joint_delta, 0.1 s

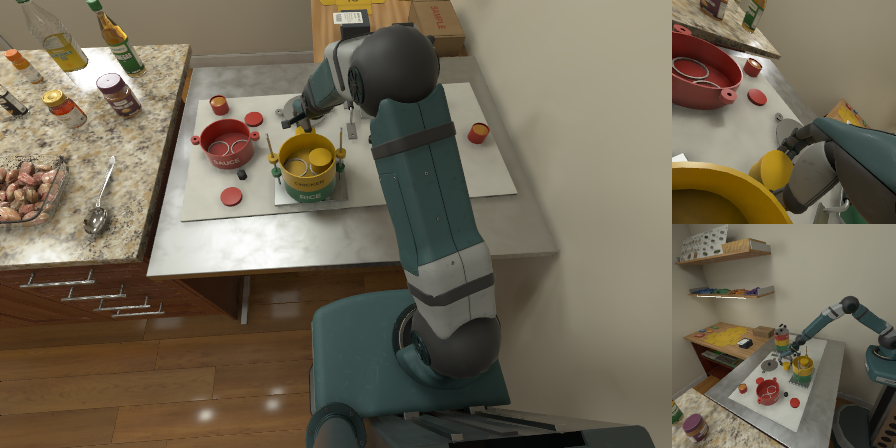R joints -17 45 93 6 1, 671 209 85, -1 1 -100, 96 28 -1, 54, tips 15 9 124, 23 78 125, 6 78 125. Torso joints 712. Base. Head -4 62. Camera 4 168 764, 46 -3 -88, -7 -100 0

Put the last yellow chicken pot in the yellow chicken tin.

R504494465576585485t500511499i499494499m500493499 B500500500
